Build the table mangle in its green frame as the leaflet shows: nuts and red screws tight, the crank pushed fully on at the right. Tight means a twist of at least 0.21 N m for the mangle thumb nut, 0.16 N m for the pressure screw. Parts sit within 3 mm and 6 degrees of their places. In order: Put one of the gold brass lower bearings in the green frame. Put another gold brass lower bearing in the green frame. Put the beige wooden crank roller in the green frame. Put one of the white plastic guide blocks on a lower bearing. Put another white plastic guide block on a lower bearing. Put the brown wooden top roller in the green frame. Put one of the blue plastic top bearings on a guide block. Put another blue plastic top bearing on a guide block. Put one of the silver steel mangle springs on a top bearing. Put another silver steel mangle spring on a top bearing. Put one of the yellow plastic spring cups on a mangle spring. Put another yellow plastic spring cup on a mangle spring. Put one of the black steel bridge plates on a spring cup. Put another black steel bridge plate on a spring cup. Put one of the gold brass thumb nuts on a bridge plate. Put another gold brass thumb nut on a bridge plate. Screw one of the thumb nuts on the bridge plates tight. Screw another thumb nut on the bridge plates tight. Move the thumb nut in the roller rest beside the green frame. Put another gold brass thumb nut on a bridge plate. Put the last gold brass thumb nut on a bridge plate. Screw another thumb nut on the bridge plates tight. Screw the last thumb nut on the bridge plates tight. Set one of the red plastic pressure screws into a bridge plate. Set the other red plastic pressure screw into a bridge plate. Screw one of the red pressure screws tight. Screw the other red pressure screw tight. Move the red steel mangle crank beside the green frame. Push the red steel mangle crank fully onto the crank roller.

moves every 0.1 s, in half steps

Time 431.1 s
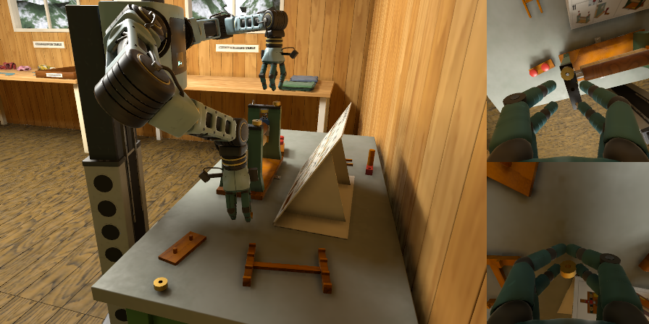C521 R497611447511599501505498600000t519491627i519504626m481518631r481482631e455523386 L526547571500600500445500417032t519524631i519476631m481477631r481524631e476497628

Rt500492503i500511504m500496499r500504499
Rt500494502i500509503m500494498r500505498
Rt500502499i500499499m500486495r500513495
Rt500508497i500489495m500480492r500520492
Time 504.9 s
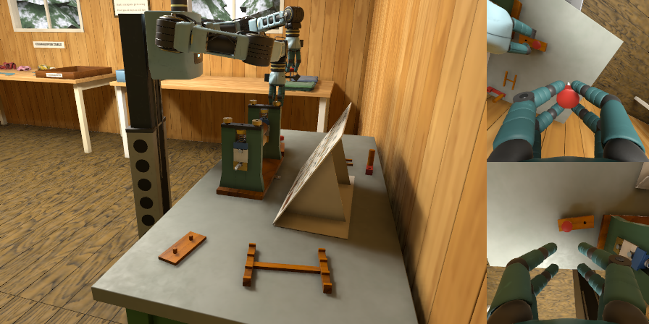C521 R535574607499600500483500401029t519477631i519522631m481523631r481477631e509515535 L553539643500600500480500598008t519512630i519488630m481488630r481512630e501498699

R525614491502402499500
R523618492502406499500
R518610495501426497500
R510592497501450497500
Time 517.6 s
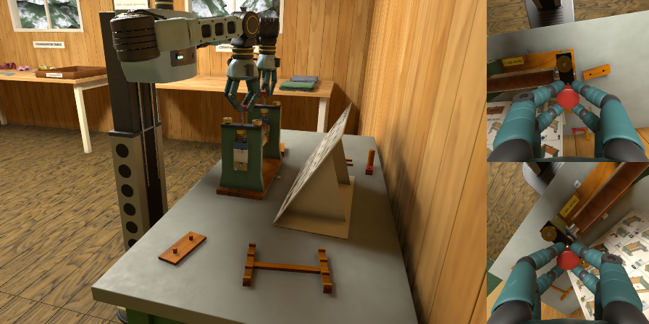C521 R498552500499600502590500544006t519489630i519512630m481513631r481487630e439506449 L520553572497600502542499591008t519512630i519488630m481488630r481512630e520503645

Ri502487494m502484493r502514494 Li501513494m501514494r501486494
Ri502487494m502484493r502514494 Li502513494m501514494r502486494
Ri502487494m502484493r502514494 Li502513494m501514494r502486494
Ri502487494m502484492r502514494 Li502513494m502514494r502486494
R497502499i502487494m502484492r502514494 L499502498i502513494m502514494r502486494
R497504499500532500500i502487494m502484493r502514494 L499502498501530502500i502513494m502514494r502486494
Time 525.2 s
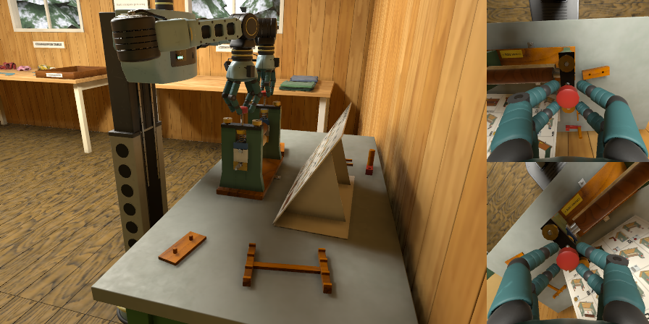C521 R498553500500600500585500553024t519480631i519520631m481520631r481480631e440506449 L520553572500600501533499594023t519520631i519480631m481480631r481520631e520504646

hold
hold
hold
R496500497500504500500t500504500i500495500m500495500r500506500 L498500497500504500500t500496501i500506500m500505500r500494500
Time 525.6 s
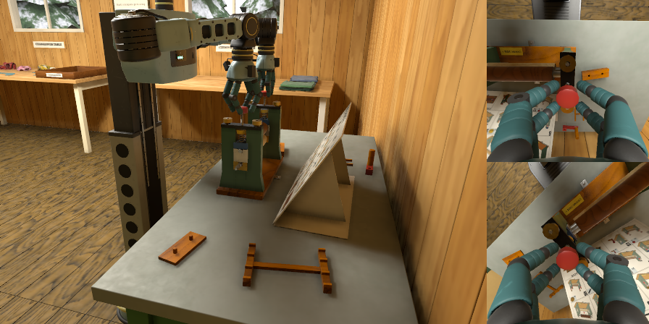C521 R498553500500600500582500557024t519480631i519520631m481520631r481480631e440506450 L520553572500600501529499596023t519520631i519480631m481480631r481520631e520504646

R496500497500506500500 L498500497500506500500
R496502497500508500500t500504500i500495500m500495500 L496500497500508500500m500506500
R496502497500508500500t500504500i500495500m500495500r500506500 L497500499500508500500t500494500i500506500m500506500r500494500
R497502499500510500500t500504501i500494500m500495500r500506500 L497500499500508500500t500494500i500501500m500506500r500499500
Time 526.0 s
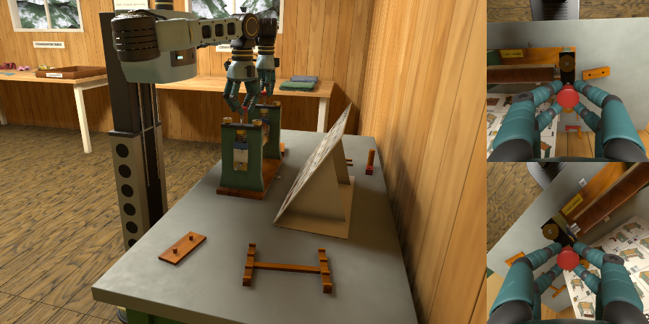C521 R498553500500600500584500554015t519484631i519515631m481515631r481485631e440506449 L520553572500600500533500595014t519516632i519485632m481485631r481515632e520504646

R497500499500516500500t500504501i500499500m500499500r500501500 L497500499500516500500t500496499i500502499m500502499r500498499
R497500499500556500500t500502499i500495498m500495498r500505498 L496500497500556500500t500496498i500508497m500508497r500492497
R497502499499600498500t500505497i500489495m500489495r500512495 L496500497500600500500t499493496i500515494m500514494r500485494
R497502499499634498500t500509495i500483492m500483492r500517492 L496500497500634500500t499491495i500519492m500517492r500482492
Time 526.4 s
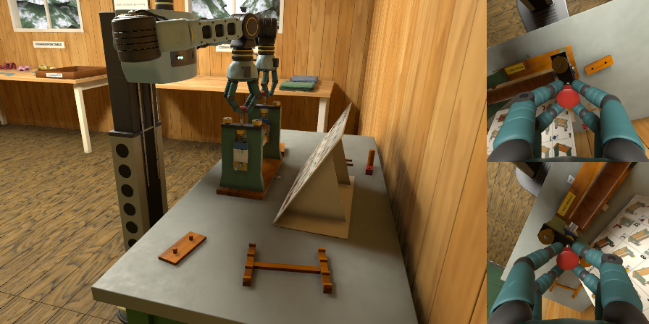C521 R498553500500600500596501529011t519486631i519513631m481514631r481487631e440506450 L520553572500600500557500582010t519513631i519487631m481488631r481513631e520504646

R497500499501648497500 L497500499500648500500
R497500499502652499500m500486494 L497500499500652500500i500516493r500484493
R497500499502652499500e505496502 L497500499500652500500i500515493
R497500499502652499500 L497498499502652499500
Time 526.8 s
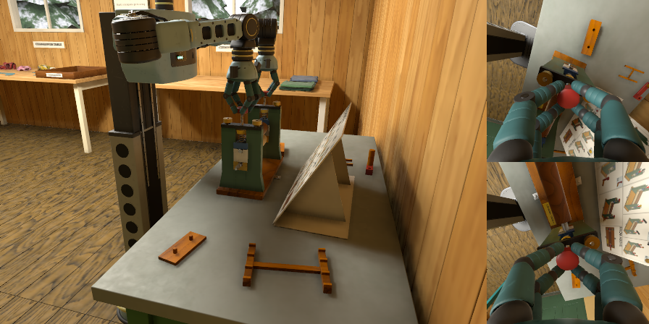C521 R498554500500600500577500436008t519488630i519512630m481512630r481488631e440506450 L520553572500600500600500498008t519512630i519488631m481489631r481512631e520505646

R497500499500652500500 L499498498502652499500
R497500499499652498500 L499498498500654500500
R497500499500652500500 L499498498500654500500e498496505
R497500499501654497500e506498503 L499500498500652500500
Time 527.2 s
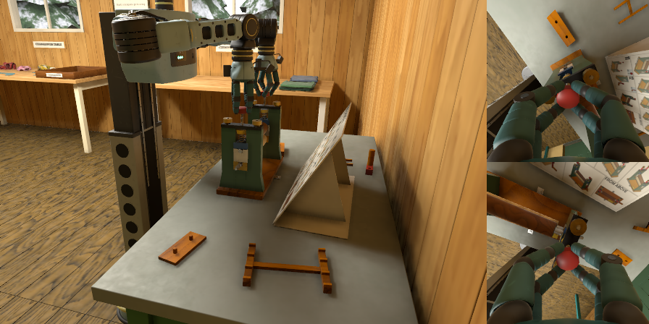C521 R498554500500600500499500400008t519488630i519512630m481512630r481488631e440506450 L520553572500600500561500421008t519512630i519488631m481489631r481512631e520505646

R497500499502654499500 L499500498500652500500
R497500499499654498500 L499498498500652500500
R497500499500652500500 L497498499500652500500
R499500498500652500500e508492502 L496500497500652500500
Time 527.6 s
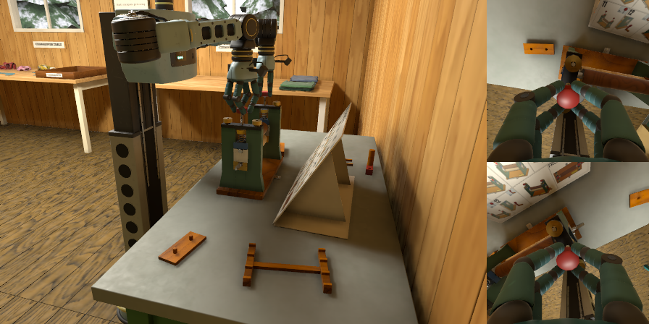C521 R498554500500600500421500438008t519488630i519512630m481512630r481488631e440506450 L520554572500600501477501403008t519512630i519488631m481489631r481512631e520505646

R499500498500652500500 L496500497500654500500
R497500499500652500500 L496498497500654500500
R496500497499652498500 L496498497500654500500
R496500497499652498500 L496498497501652502500
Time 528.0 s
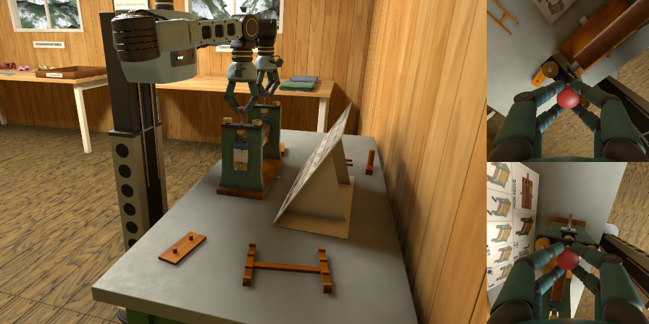C521 R498554500500600500403500522008t519488630i519512630m481512630r481488631e440506449 L520554572501600501410501457008t519512630i519488631m481488631r481512631e520506646

R496500497500654500500 L496498497501652502500e498496505
R498500497502654499500 L496500497501652502500
R496500497502652499500 L496500497500652500500
R496500497500652500500 L497498499500652500500
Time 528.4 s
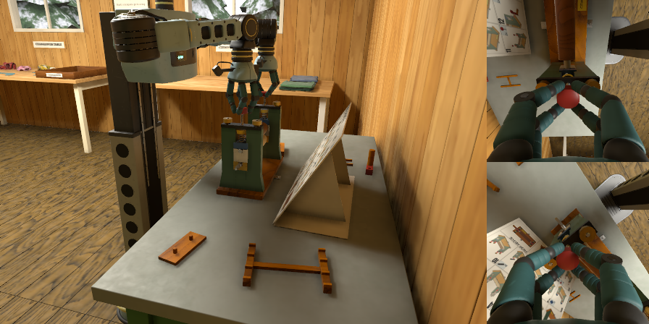C521 R498554500500600500456500590008t519488630i519512630m481512630r481488631e439506449 L520554572501600500410501543008t519512630i519488631m481488631r481512631e520505646

R496500497500652500500e508496502 L497498499501652502500
R496500497500652500500 L497498499501652502500
R497500499500644500500 L496498497501644502500
R496500497500604500500 L497498499500604500500
